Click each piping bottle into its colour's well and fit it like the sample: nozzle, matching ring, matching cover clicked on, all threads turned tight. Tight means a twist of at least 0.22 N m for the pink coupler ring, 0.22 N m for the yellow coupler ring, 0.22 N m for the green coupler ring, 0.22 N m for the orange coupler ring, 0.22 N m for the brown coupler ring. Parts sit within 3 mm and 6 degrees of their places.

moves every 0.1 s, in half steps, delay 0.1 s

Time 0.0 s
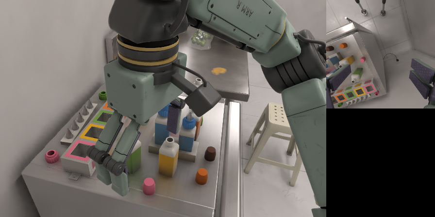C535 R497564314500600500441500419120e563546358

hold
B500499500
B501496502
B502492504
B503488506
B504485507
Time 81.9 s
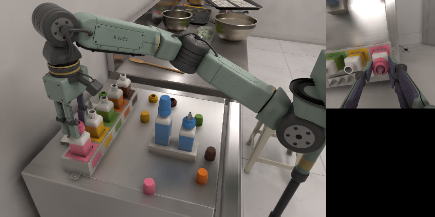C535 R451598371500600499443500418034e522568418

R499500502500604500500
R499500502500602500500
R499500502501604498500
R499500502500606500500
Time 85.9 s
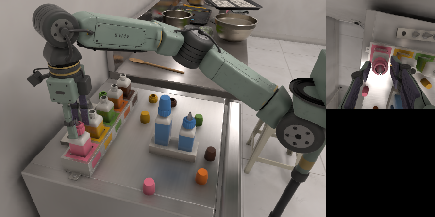C535 R451599371500600500489500599044e524565418

R500500500500396500500
R500500500500394500500
R500500500500396500500
R500500500500398500500
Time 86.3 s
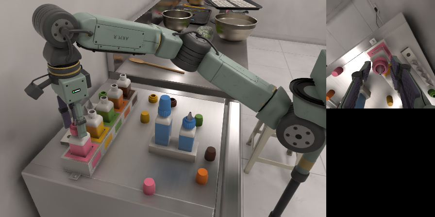C535 R451599371500600500422500562044e523567418

R500500500500398500500
R500500500500394500500e503492499
R500500500500396500500
R500500500500398500500
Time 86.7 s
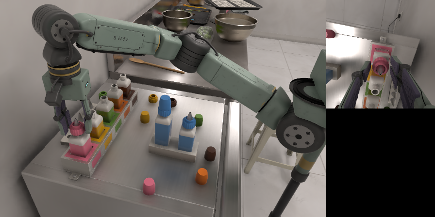C535 R451599371500600500401500490044e523567418

R500502500500396500500
R500500500500396500500e500498500
R500500500500398500500e504490500
R500500500500396500500
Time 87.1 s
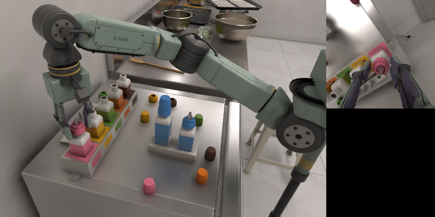C535 R451599371500600500436500423044e523567418

R500500500500394500500
R500500500500398500500
R500500500500396500500
R500500500500404500485
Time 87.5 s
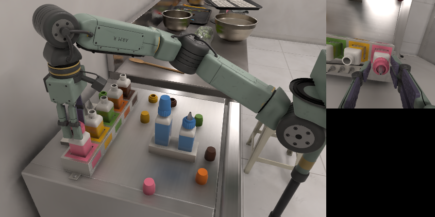C535 R451599371500600500509500400044e522569418

R500500500500446500500
R500500500500500500500
R500500500500550500500
R500500500500586500500
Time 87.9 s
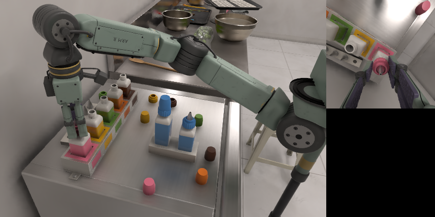C535 R451599371500600500517500401034e522570418

R500500500500602500500
R499500502500602500494
R499498502500606500500
R499498502500604500500
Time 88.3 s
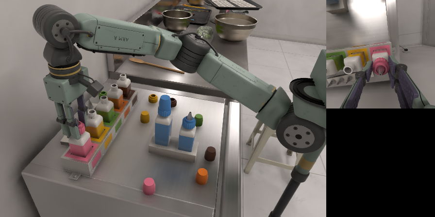C535 R451599371500600500443500418034e523567418

R499498502500604500500
R499498502500604500500
R499498502500602500500
R499498502500604500500
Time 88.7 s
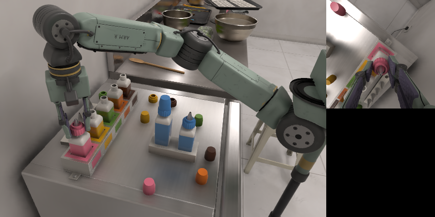C535 R451599371500600500402500481034e524565418

R499498502500602500500
R499498502500604500500
R499498502500604500500
R499498502500602500500
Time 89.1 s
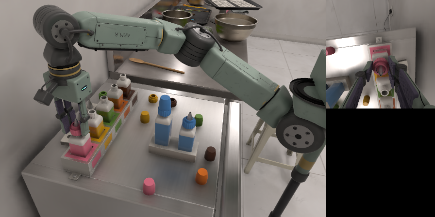C535 R451599371500600500416500555034e525561418

R501498503500604500500
R501496503500604500500
R501496503500606500500
R501496503500604500500
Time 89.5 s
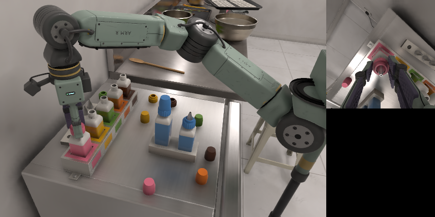C535 R451599371500600500479500598034e527558417

R501496503500604500500e498500499
R501496503500604500500
R501496503498604499500e498502499
R501496503500604500500e497504501
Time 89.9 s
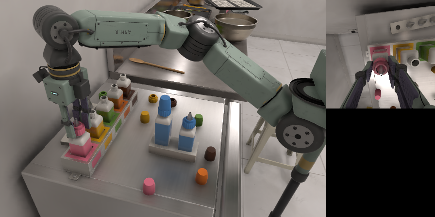C535 R451600371500600500553500585034e527557417

R502496501500604500500
R502496501500604500500e502498501
R502496501500604500500e500502500
R502496501500604500500
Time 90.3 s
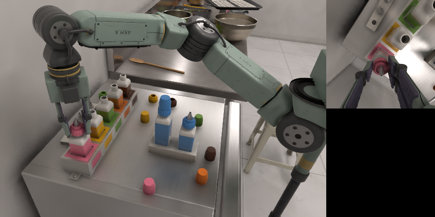C535 R451600371500600500597500523034e527558417

R502494501500606500500
R502494501500598500500
R500494500500558500500
R500494500500522500500
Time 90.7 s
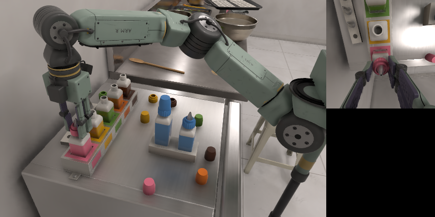C535 R451600371500600500592500460034e528555416

hold
hold
R500496500500494500510
R500498500500482500500
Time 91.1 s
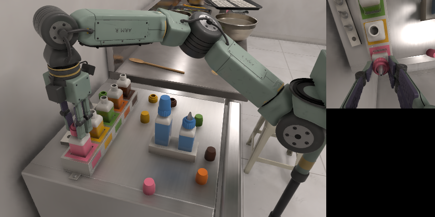C535 R451599371500600500591500459036e528555416

R500502500500448500500
R500504500500414500500
R502502501500398500500
R502500501500398500500
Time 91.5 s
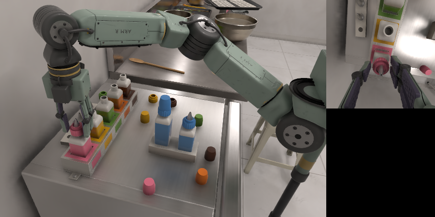C535 R451599371500600500599500513044e527557417

R500500500500398500500
R498500499500398500500
R500502500500394500500
R500500500500396500500
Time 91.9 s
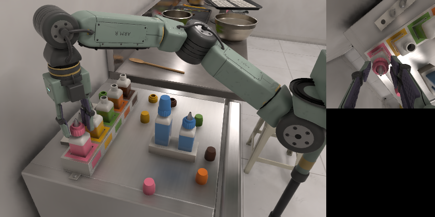C535 R451600371500600500561500579044e525561418

R500500500500398500500
R501500498500398500500
R501500498500396500500
R500500500500398500500
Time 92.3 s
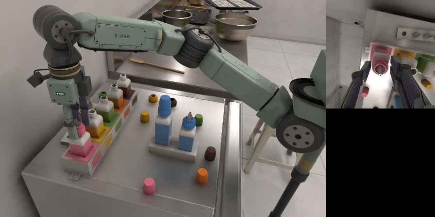C535 R451599371500600500489500599044e524564418

R500502500500396500500
R500500500500396500500
R500500500500396500500
R500500500500396500500
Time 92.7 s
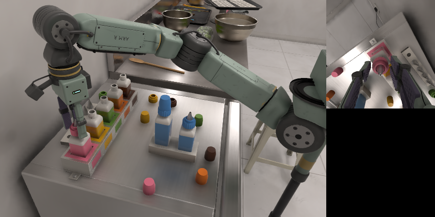C535 R451600371500600500422500562044e523567418

R500500500500398500500
R500500500500396500500
R500500500500394500500e503494499
R500500500500396500500
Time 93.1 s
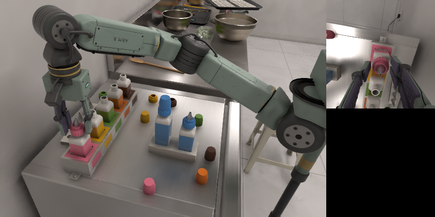C535 R451600371500600500401500490044e522568418

R500498500500396500500
R500500500500398500500
R499502502500396500500e502498501
R500500500500398500500e504488500
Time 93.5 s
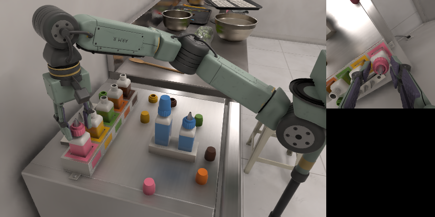C535 R451600371500600500437500423044e522569418

R500498500500396500500
R500500500500398500500
R500502500500396500500
R500500500500404500485
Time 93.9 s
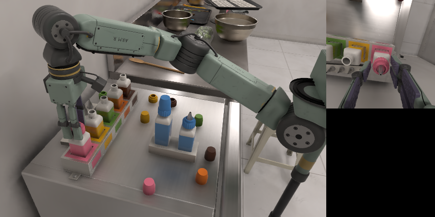C535 R451600371500600500509500400044e522569418

R500500500500446500500
R500500500500498500500
R500500500500550500500
R499500502500586500500
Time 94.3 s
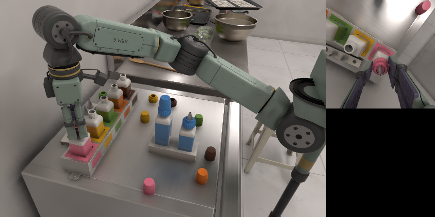C535 R451600371500600500517500401035e522569418

R499498502500600500500
R499498502500602500493
R499498502500604500504
R499498502500602500500
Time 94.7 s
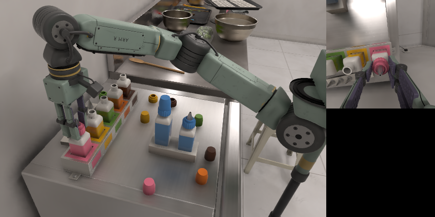C535 R451600371500600500444500417034e523567418

R499498502500602500500
R499498502500600500500
R499498502501602498500
R499498502501602498500
